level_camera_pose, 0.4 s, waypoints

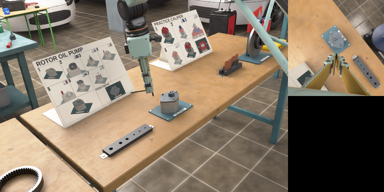R -10 520 1046, 13 99 4, -2 5 -100, 4. Base. Camera 644, -3 47 88, 100 6 0
R498630511513599504498505400004 B500500500

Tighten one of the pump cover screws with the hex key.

R508628519501600500466500406000 B500499500
